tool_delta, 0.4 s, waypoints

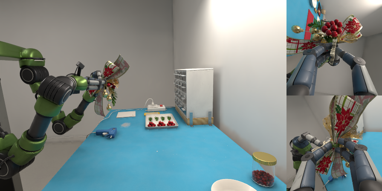R -197 47 713, 62 8 78, 73 31 -61, 6, tips 0 -14 145, 12 15 148, -12 4 146. L -216 47 766, 41 5 -91, 10 -100 -1, 1, tips 0 8 144, 12 -10 146, -12 -10 147. Camera 364, -1 17 99, 100 6 0

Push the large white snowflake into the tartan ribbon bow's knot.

R500499501500500500529t500477500i500499499m500517501 L500500501500500500499t500470480i500526486m500526486
